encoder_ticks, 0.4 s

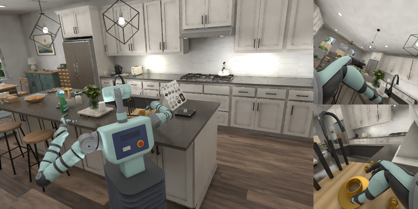R joints 50 70 -28 61 88 -38 70, 694 -509 65, 58 53 -61, 68 -74 0, 48, tips 13 -2 104, 13 81 106, 5 36 63. L joints 7 59 22 143 46 -36 114, 441 246 261, 53 -84 -6, -78 -47 -42, 81, tips 13 10 103, 18 -89 104, 3 -89 105. Torso joints 211. Base. Camera -1102 450 786, 81 -50 -31, -54 -84 -6
2620,2839,1731,2743,3048,1614,2839,48,13,-2,104,13,81,106,5,36,63,2122,2719,2298,3679,2570,1641,3350,81,13,10,103,18,-89,104,3,-89,105,211,0,0,2048

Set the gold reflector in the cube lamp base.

2633,2813,1720,2724,3022,1625,2843,48,13,-2,104,12,80,105,5,37,63,2123,2719,2297,3679,2570,1641,3350,81,13,10,103,18,-89,104,3,-89,105,211,0,0,2048
